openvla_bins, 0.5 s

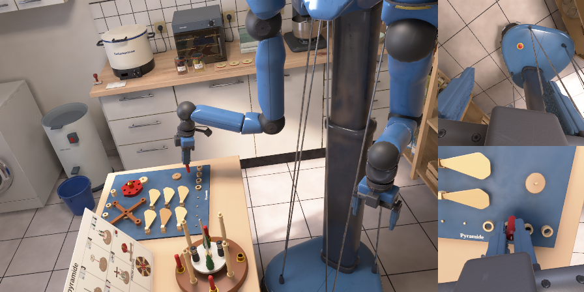R -136 57 1489, -6 84 54, -27 -53 80, 12. L 450 205 1058, 14 81 57, -75 -29 59, 94. Base. Camera 1008, -14 -81 -57

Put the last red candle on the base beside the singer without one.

170 144 48 126 125 126 0 128 128 128 128 128 128 255 128 128 128
